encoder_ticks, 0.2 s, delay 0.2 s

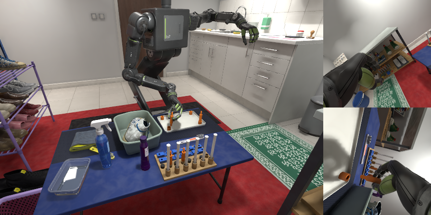R joints -15 12 -39 95 -71 -66 25, 347 -216 114, 29 -82 -49, 94 33 1, 13, tips 15 33 124, 24 62 125, 6 60 125, -10 41 58, -22 41 52. L joints 73 113 -75 121 119 -29 -28, 393 412 499, 36 -14 -92, -85 35 -39, 30, tips 15 -24 124, 21 -69 126, 4 -70 125, -13 -71 121, -27 -72 110. Torso joints 308. Base. Camera 980 -777 631, -70 54 -47, 61 79 0
1882,2190,1609,3132,1241,1294,2334,13,15,33,124,24,62,125,6,60,125,-10,41,58,-22,41,52,2878,3330,1197,3424,3400,1722,1731,30,15,-24,124,21,-69,126,4,-70,125,-13,-71,121,-27,-72,110,308,0,0,2048

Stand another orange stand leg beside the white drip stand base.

1879,2193,1555,3102,1223,1228,2397,0,16,38,123,23,58,124,6,57,124,-10,42,58,-21,40,53,2878,3329,1196,3423,3400,1723,1731,31,15,-24,124,21,-70,126,4,-70,126,-13,-71,121,-27,-72,110,308,0,0,2048
